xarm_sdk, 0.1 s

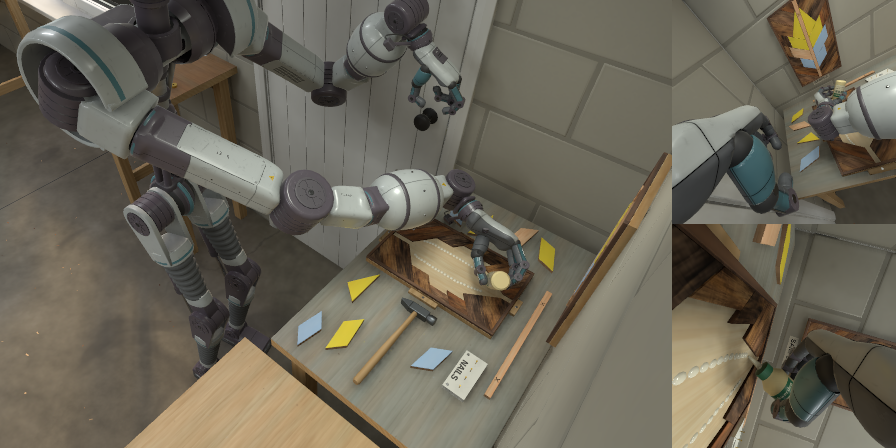R 837 117 946, 31 -89 -33, 95 32 3, 37, tips 22 27 153, 30 84 154, 6 85 154. L 535 392 1167, 0 0 -100, -100 0 0, 28, tips 24 -25 133, 25 -92 135, 8 -55 93. Base. Camera 804 -719 1897, -30 62 -73, 89 46 3
right.set_servo_cartesian([837.2, 117.4, 946.0, 174.3, 70.7, 103.1])
right.set_gripper_position(263)
right.move_thumb(21.9, 27.2, 153.0)
right.move_index(30.0, 83.7, 154.4)
right.move_middle(5.9, 85.1, 154.5)
left.set_servo_cartesian([534.8, 392.0, 1166.6, 179.9, 0.0, -90.0])
left.set_gripper_position(196)
left.move_thumb(23.8, -25.2, 133.5)
left.move_index(24.7, -91.5, 135.0)
left.move_middle(8.4, -54.7, 93.2)
base.move(0.0, 0.0, 0.0)

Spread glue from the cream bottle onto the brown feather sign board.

right.set_servo_cartesian([839.3, 117.0, 960.6, 173.7, 70.5, 103.0])
right.set_gripper_position(157)
right.move_thumb(22.7, 44.5, 149.5)
right.move_index(29.7, 72.3, 151.5)
right.move_middle(6.0, 78.7, 152.5)
left.set_servo_cartesian([534.6, 392.1, 1167.3, 180.0, 0.0, -90.0])
left.set_gripper_position(199)
left.move_thumb(23.9, -24.9, 134.0)
left.move_index(24.5, -91.0, 135.1)
left.move_middle(9.1, -54.7, 92.8)
base.move(-0.1, 0.1, 0.0)
